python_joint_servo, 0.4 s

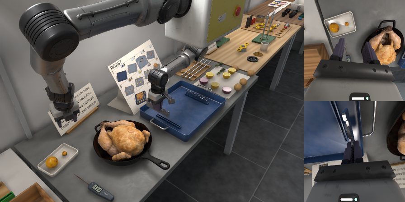R joints 19 3 -93 94 19 -91 -87, 150 107 107, 0 0 -100, -1 100 0, 5. L joints 19 95 -77 112 48 -19 34, 266 533 230, 30 -6 -95, -22 -98 -1, 50. Torso joints 583. Base. Camera -490 858 875, 54 -60 -60, -74 -67 0
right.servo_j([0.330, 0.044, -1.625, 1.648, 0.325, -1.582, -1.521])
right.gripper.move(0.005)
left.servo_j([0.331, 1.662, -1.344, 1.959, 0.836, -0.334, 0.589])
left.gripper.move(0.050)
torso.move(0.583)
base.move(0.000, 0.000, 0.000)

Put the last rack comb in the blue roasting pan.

right.servo_j([0.272, 0.125, -1.688, 1.676, 0.261, -1.525, -1.485])
right.gripper.move(0.000)
